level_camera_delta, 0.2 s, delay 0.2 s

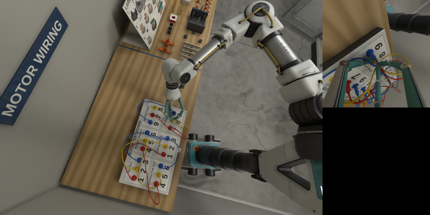R 155 783 141, 15 79 -59, 21 -61 -76, 19, tips 0 -20 199, 7 12 196, -7 12 197. Base. Camera 847, 11 96 24, 99 -12 0

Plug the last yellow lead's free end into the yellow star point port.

R502499496501500499489t500500500i488490496m512490496 B500500500
